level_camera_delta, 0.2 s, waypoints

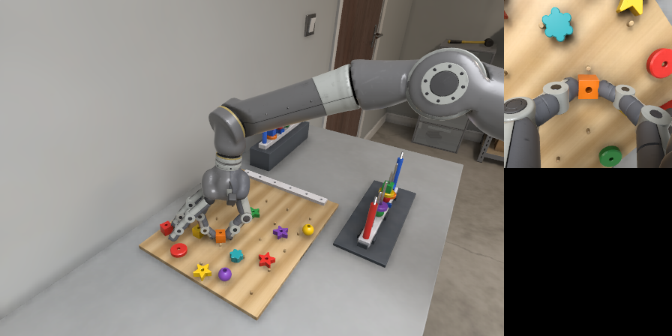R -72 555 609, -12 98 -16, -98 -14 -13, 19, tips 0 -22 176, 30 112 167, 0 20 178, -30 111 167. Base. Camera 595, 0 52 85, 100 -1 0

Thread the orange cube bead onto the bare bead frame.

R500498500500502500486t500511496i500487508m500486495r500487507 B500500500
